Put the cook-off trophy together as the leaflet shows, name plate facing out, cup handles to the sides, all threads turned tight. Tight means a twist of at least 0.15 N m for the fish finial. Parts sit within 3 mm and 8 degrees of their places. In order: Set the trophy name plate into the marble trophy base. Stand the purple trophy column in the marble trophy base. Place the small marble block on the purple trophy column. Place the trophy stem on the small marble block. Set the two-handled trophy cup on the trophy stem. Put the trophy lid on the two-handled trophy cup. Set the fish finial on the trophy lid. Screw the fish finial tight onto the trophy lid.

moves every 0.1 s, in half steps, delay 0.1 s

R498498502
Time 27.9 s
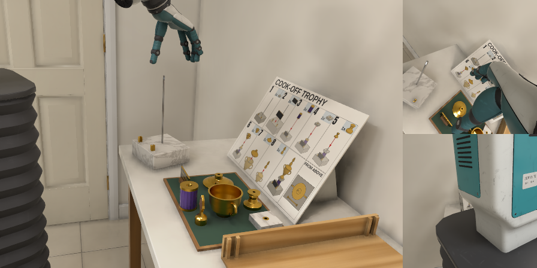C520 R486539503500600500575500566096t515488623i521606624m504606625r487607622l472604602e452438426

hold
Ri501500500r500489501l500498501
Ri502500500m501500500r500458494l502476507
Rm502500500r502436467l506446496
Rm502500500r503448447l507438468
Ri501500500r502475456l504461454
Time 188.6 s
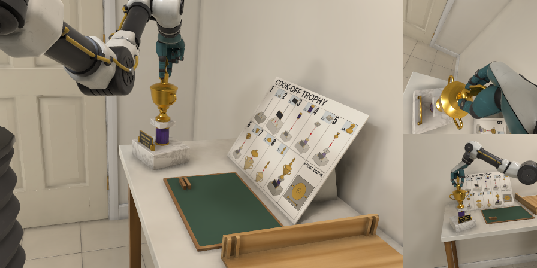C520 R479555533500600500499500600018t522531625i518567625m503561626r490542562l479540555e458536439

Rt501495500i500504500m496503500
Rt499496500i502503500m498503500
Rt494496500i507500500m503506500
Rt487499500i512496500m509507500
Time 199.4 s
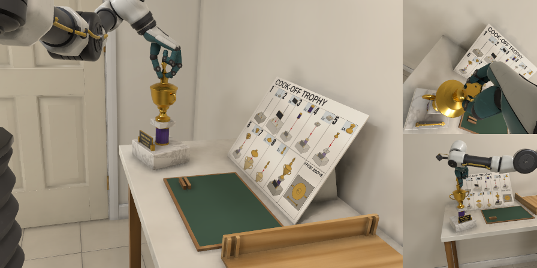C520 R479555531500600499597500525012t512532624i522565625m506553621r490543556l478542551e441521446

Rt504489500i501509500m500515502r500497503l501497503
Rt505490500i501503500m500512502r500498506l501498505
Rt502496500m500507501r500499504
Rt500500501m500503501r500500503l500500503
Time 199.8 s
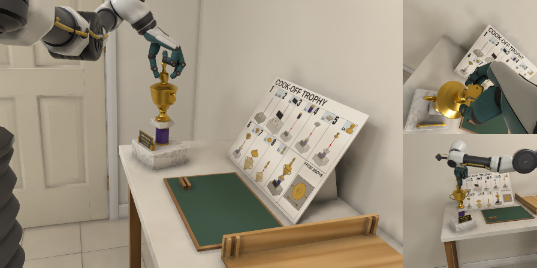C520 R479555531500600499597500525035t515521624i523574625m506569624r491540559l479539554e441521447

Rm500502501r500500502l500501503
R496496499500494500500r500500502
R495494503502486500500r500500502l500500502
R495494503502478498500r500500502
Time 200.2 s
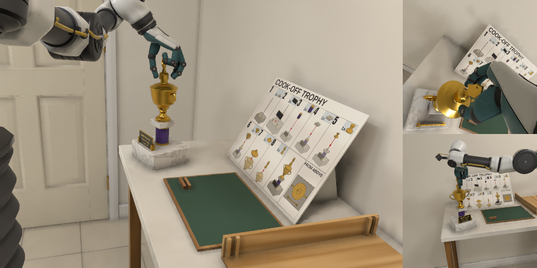C520 R479555531500600499597500526036t515521625i524572625m506572625r491540563l479540558e441522446

R498494502500472498500r500500502l500500501
R498496502500470500500l500500501
R498496502500468500500
R498496500500468500500
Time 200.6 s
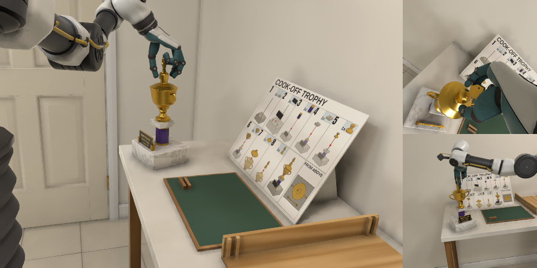C520 R479555532500600500590500543036t515521625i524572625m506572625r491540565l478540559e442527445

R498496502500468500500
R496496501502470500500
R496496501502468500500
R496496501500468500500
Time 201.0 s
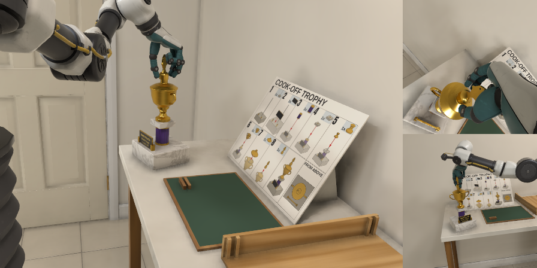C520 R479555533500600500579500561036t515521625i524572625m506572625r491540566l478539559e444532443

R498496502500468500500
R498496502500470500500
R498498502500470500500
R496496501502468500500
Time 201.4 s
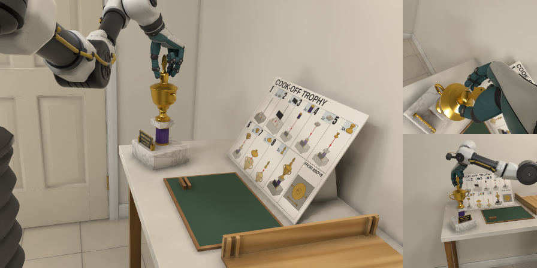C520 R479555534500600500564500577036t515521625i524572625m506572625r491540566l478539559e446534441

R496496501502468500500
R498496500500472500500
R498496500500476500500
R498496500500484500500
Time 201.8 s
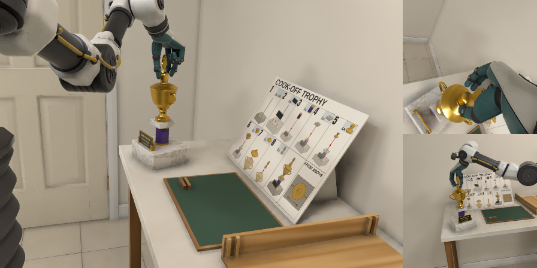C520 R478555535500600500546500589036t515521625i524572625m506572625r491540566l478539559e449536440

hold
Rt500501499
hold
hold
Ri500497500m500495500
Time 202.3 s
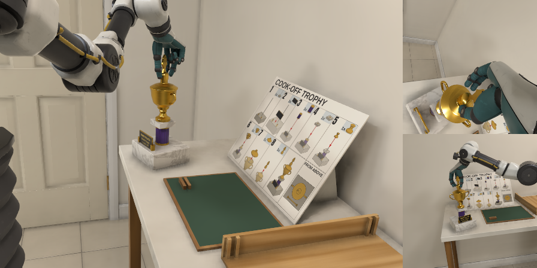C520 R478555535500600500540500592037t515520624i524572625m506572625r491540566l478539559e450536440

Rt500500501
Ri500497500m500495500
Ri500497500m500495500
Ri500497500m500495500
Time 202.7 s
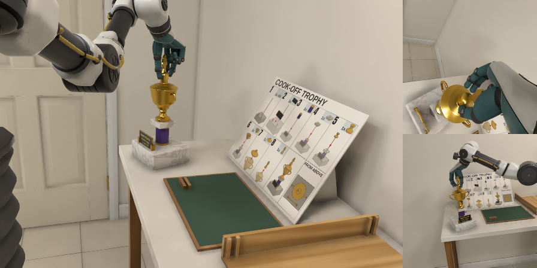C520 R478555535500600500540500592033t515520625i524569625m506567625r491540566l478539559e450536440

Rt500500499i500497500m500495500
Ri500497500m500495500
Ri500497500m500495500
Ri500497500m500495500
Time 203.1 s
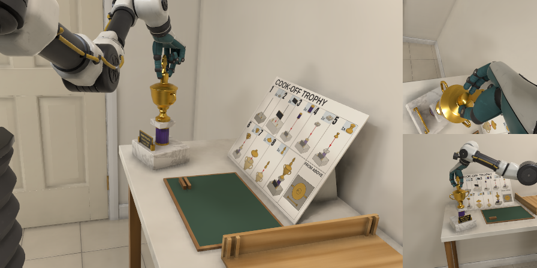C520 R478555535500600500540500592028t515520624i524565625m506561625r491540566l478539559e450536440

Ri500497500m500495500
Ri500497500m500500499
Ri500497500m500501499
Rt500506500i499500500m500496499
Rt501514498i499497499m500492498r500500498l501500498
Rt501517497i499496498m499490496r500500497
Rt500510498i500498499m499493497l501500497
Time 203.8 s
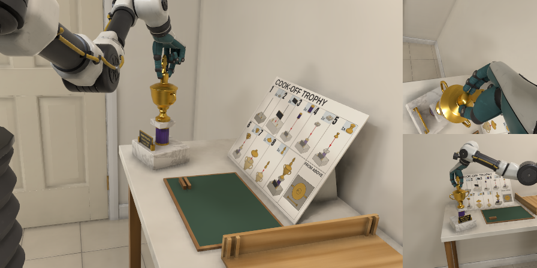C520 R478555535500600500540500592023t515521624i523561625m507559626r491540565l478539559e450536440

Rr500500497
R496496499500512500500t500511498m500492497r500500497l500500498
R498496498500524500500t500509498m500493497l500500498
R498496498500530500500r499500497l500501498
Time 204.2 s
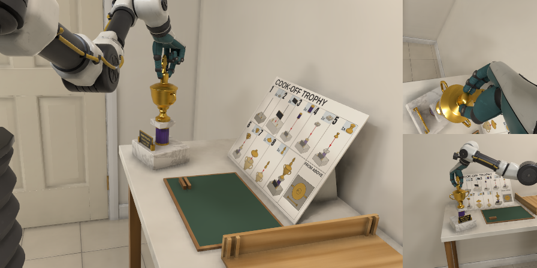C520 R478555535500600500542500591022t515522624i523559624m506558626r491540561l479539556e450536440

R497496497500532500500t502509498l500501498
R497496497500532500500t503511498i500499500m499492496r500501497l500501498
R497496497500532500500t504514498i500498500m499490496r500501498l500501498
R497496497500532500500t505516497i500497499m499489495l500501498
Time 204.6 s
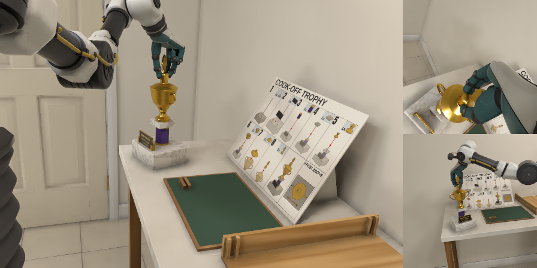C520 R479555535500600500560500580022t512522624i523559624m506559626r490540558l478541553e447534441

R497496497500532498500t506518496i499496498m500488494r500501499
R497496497500532498500t505519495i499496498m500486493
R497496497500530500500t505520495r500501499
R497494497500524500500t506520495m498485493r499501499
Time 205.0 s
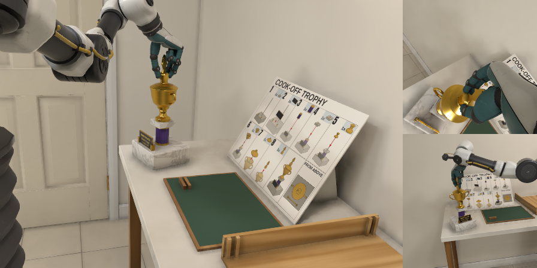C520 R479555535500600500576499565020t513523624i523557623m507559626r490541557l478542552e444531443

R497494497500518500500
R497496497500514500500
R497496495500512500500t509520495m498484492r500501499
R497496495500510500500
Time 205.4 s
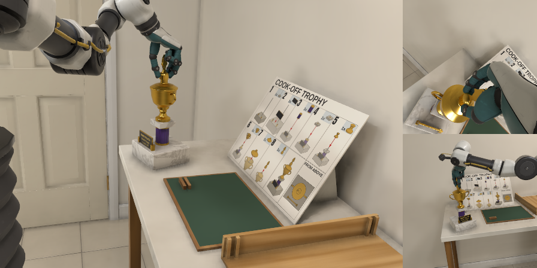C520 R479555535500600501584499554020t511523624i523557623m507560626r490542556l478542551e443528444

R497494497500510500500
R497494497500512500500
R497494497500512500500
R497494497500512500500t510519495
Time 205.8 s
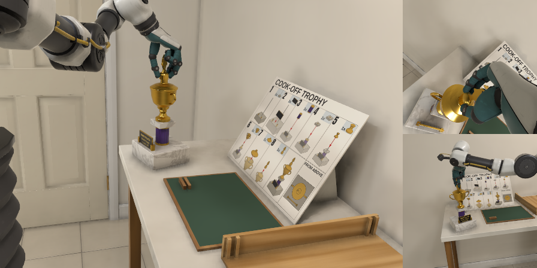C520 R479555535501600500587499549020t512524624i523557623m506560626r490543556l478542551e442526445

R497494497500512500500
R497494497502512500500
R497494495500510500500t502517495m499483491
R497494495500508500500t499515496
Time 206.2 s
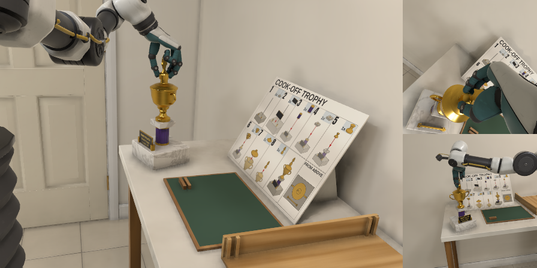C520 R479555535501600501591499542017t520526624i523557623m506560626r490543556l478542551e442524446

Rt495512497m500483491
hold
hold
Rt494513496m498484492
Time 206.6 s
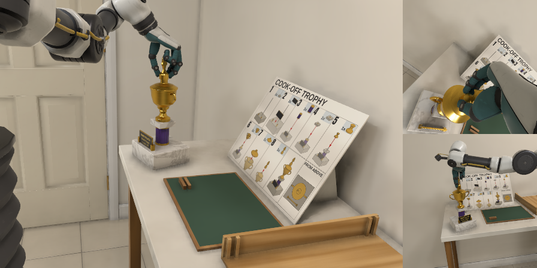C520 R479555535501600501592499539015t522528624i522556623m507559626r490543556l478542551e442522446

R497496495
Rt493514496i500499500m498483491
hold
Rt492513496
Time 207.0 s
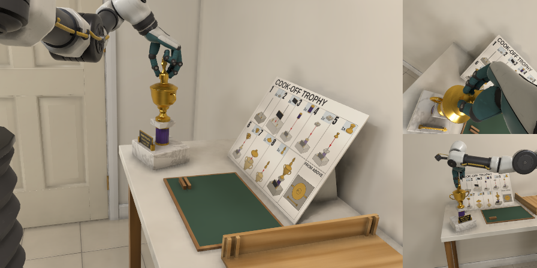C520 R479555535501600501592499538015t521528623i522556623m506559626r490543556l478542551e442522446

Rt495508498m498490495
Rt499502500i500500499m499498500
Rt500499500i500502500m499502500
Rt500497500i500504500m500504500
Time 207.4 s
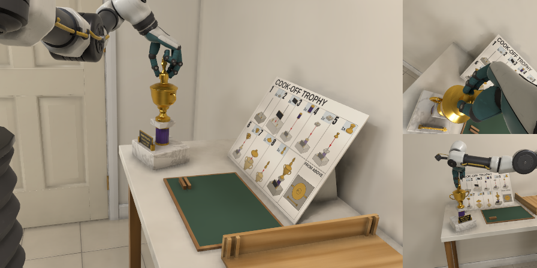C520 R479555535501600501592499538017t522526624i523556623m507560626r490543556l478542551e442522446

R497496495t498492500i500510501m500511499r500499501l500499501
Rt495491501i500513502m499513499r500499502l500498504
Rt495495500i501511502m499509499r500500505l500499503
Rt496501500m499503499r500499504l501498504
